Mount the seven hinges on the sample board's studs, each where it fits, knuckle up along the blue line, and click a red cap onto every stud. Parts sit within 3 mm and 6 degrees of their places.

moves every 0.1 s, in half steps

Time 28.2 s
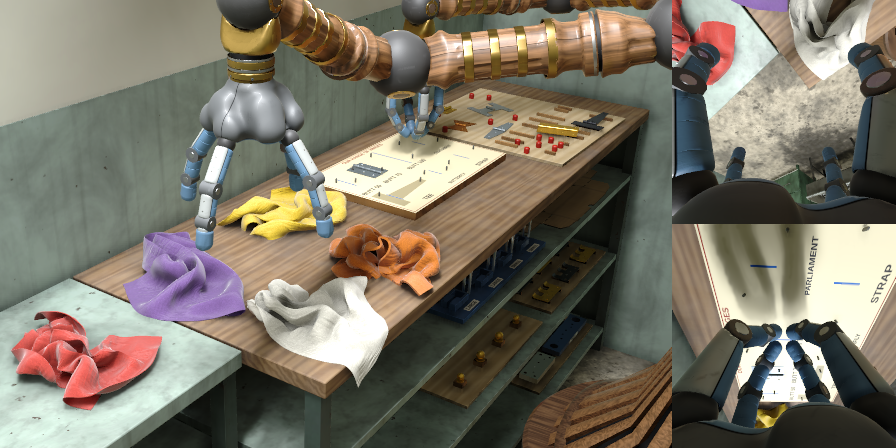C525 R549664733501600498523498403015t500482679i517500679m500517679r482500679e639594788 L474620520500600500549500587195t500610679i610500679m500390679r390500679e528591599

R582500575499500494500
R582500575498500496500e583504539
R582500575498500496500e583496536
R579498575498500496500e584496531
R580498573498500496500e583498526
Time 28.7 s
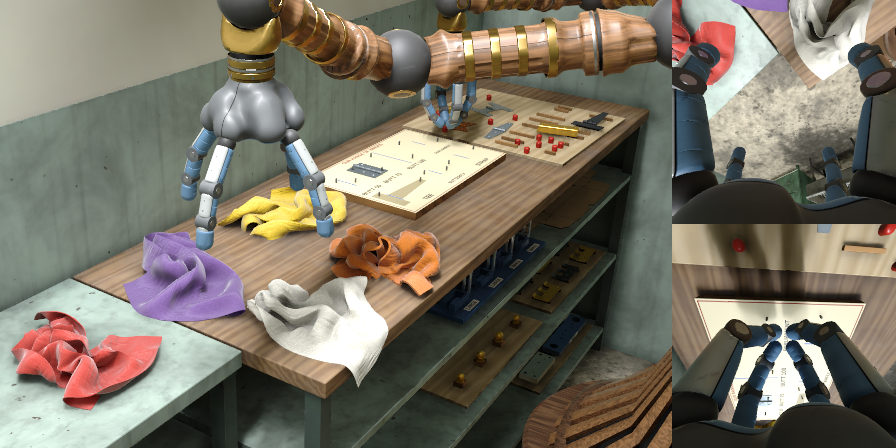C525 R571664754504600496523495403015t500482679i517500679m500517679r482500679e664594799 L474620520500600500549500587195t500610679i610500679m500390679r390500679e528590599

R580500573498500496500e583498521
R580500573498500496500e581496517
R580498573498500496500e584496514
R579498575498502496500e582496510
R580502573e578496505
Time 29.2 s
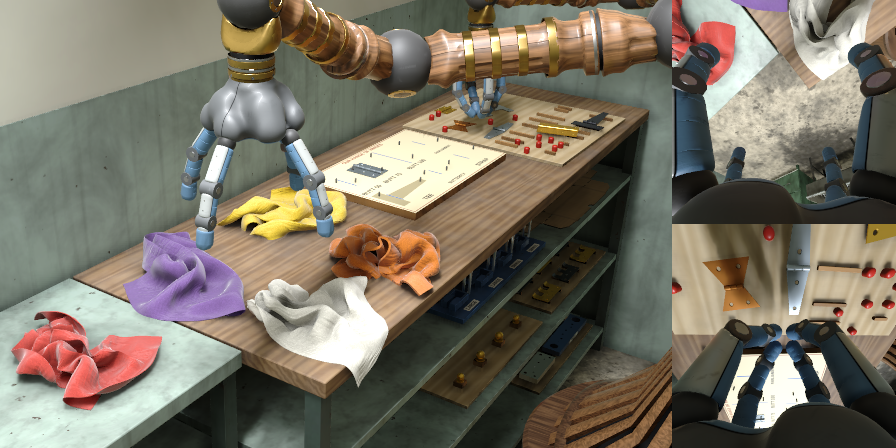C525 R593664774507600494522493403015t500482679i517500679m500517679r482500679e690593804 L474620520500600500549500587195t500610679i610500679m500390679r390500679e528590599

R579508572498500496500e573498501
R564516559e556502498
R540528537
R518526516501500498500
R508514503
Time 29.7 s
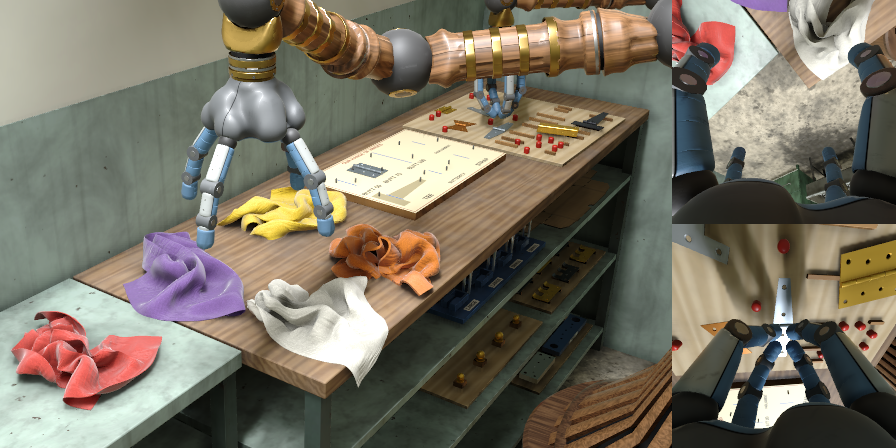C525 R607670787508599493522491403015t500482679i517500679m500517679r482500679e705595804 L474620520500600500549500587195t500610679i610500679m500390679r390500679e528590599

R503502500
hold
hold
R504512495505500506500
R503526492509500509500
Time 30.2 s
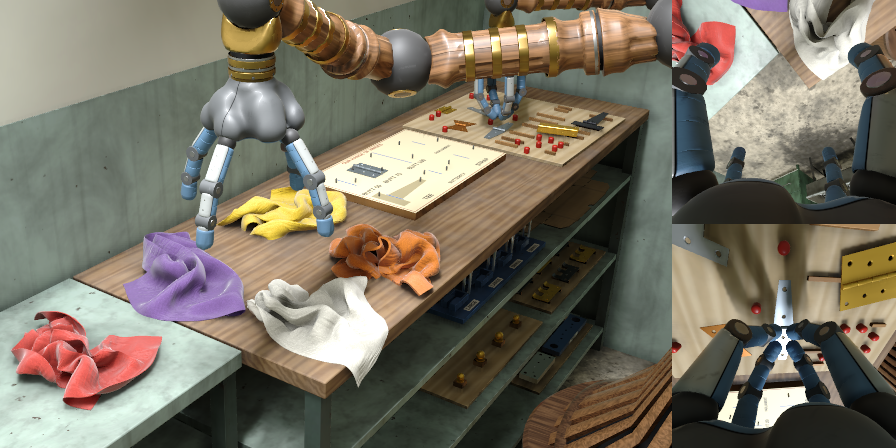C525 R607671787507600495522493403015t500482679i517500679m500517679r482500679e706596803 L474620520500600500549500587195t500610679i610500679m500390679r390500679e528590599

R505526494507500508500
R504520498504500505500
R502518497
R501514498
R503508500
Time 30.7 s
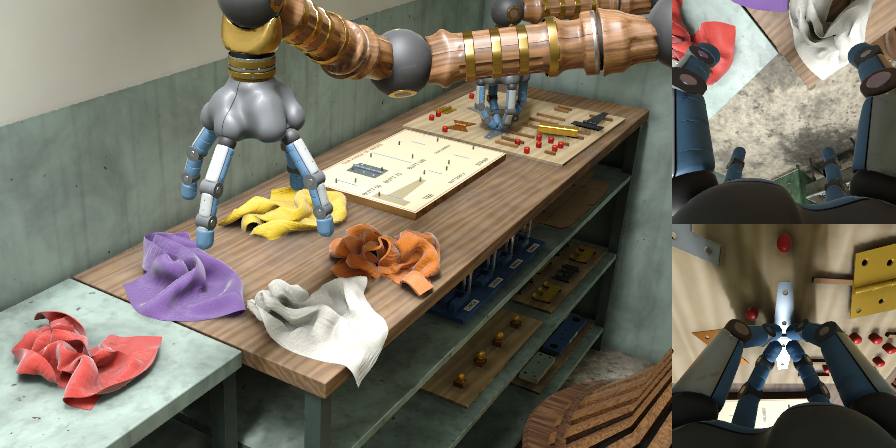C525 R607677786503600498522497403015t500482679i517500679m500517679r482500679e708600802 L474620520500600500549500587195t500610679i610500679m500390679r390500679e528590599

hold
hold
Rt500502500i496500499m500497500r502500500
Rt500504500i494500499m500495500r504500500
Rt500504500m500495500r504500500
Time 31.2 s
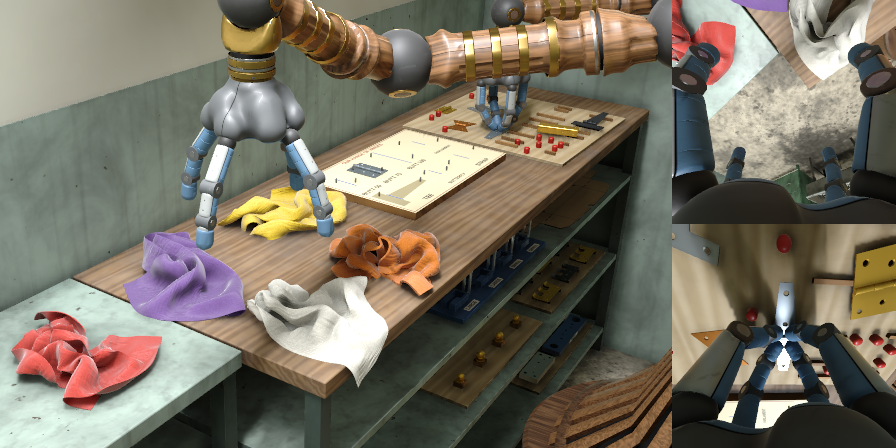C525 R607678786503600498522497403010t500485678i514500679m500515679r485500679e709600802 L474620520500600500549500587195t500610679i610500679m500390679r390500679e528590599

Rt500504500i495500500m500494499r504500500
Rt500504500i495500500m500494499r505500500
Rt500504500i500499500m500499499
Rt500505500i500500499r505500500
Rt500506499r506500499
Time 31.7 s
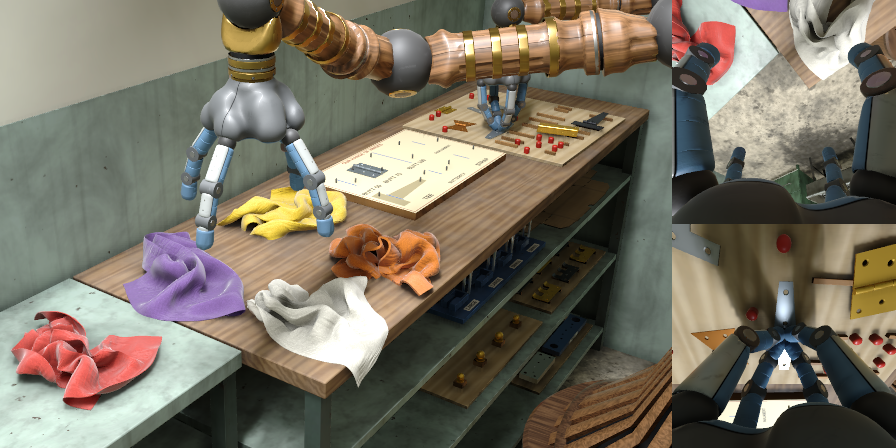C525 R607677786503600498522497403005t500489680i513501679m500514679r489501680e709600802 L474620520500600500549500587195t500610679i610500679m500390679r390500679e528590599

Rt500503498i494499498m500494498r504499498
Rt500505496i489499495m500489495r508499495
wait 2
Rr508500495
R501500498
hold
R501498498
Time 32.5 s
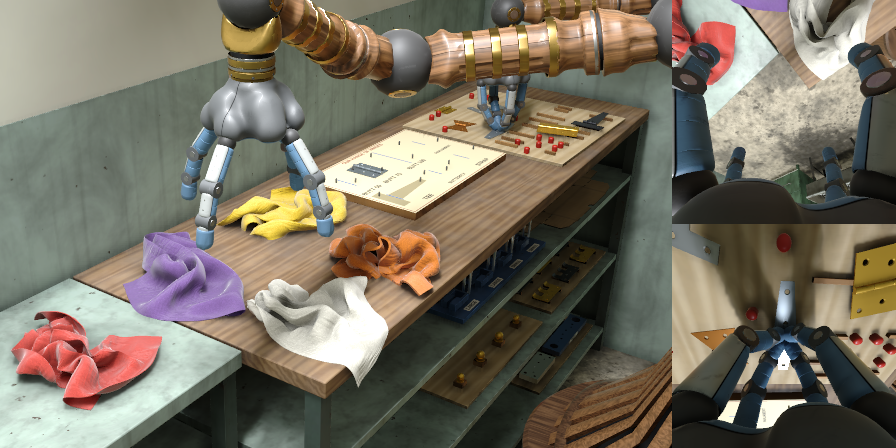C525 R607677786503600498522497403003t500489679i512500680m500512679r489500679e708600802 L474620520500600500549500587195t500610679i610500679m500390679r390500679e528590599

R503496500
R502488501
R502482501
R501486498
hold
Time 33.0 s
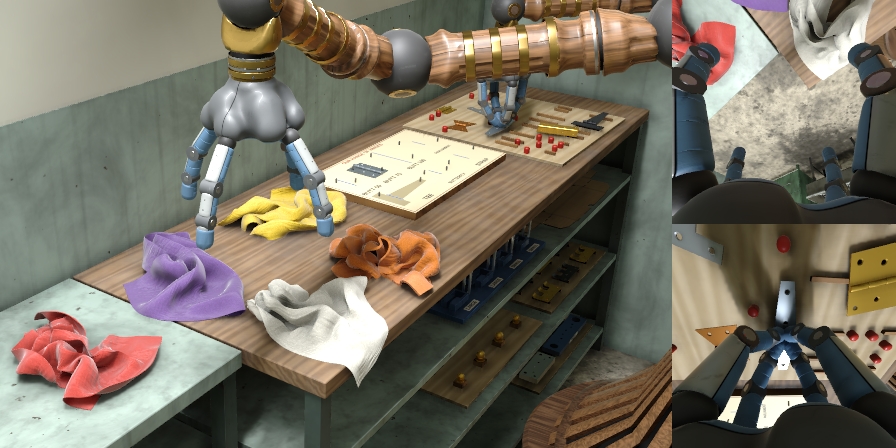C525 R607675786503600498522497403003t500489679i512500680m500512679r489500679e708599802 L474620520500600500549500587195t500610679i610500679m500390679r390500679e528590599

hold
hold
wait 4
R498472493
R491448481e481472509
R474448454e459474509
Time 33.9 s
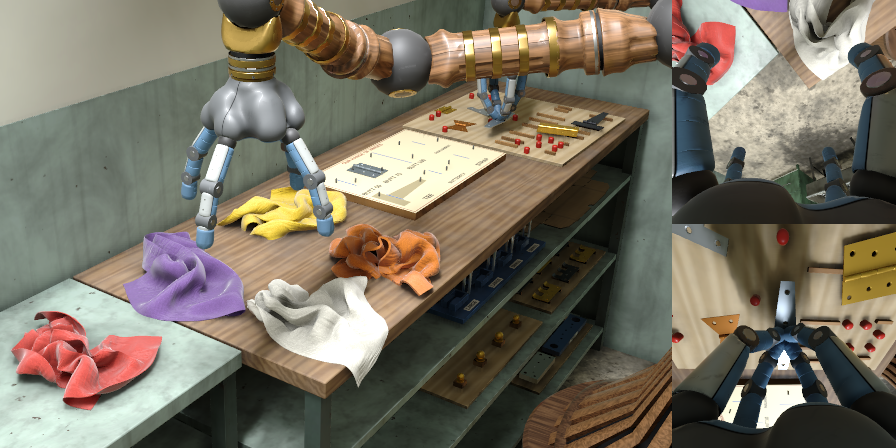C525 R606668783503600498522497402003t500489679i512500680m500512679r489500679e707596803 L474620520500600500549500587195t500610679i610500679m500390679r390500679e528590599

R460462426e434490506
R449480411500500500500e422504502
R445494406e411510497
R446500404e409512493
R448498405e407512489
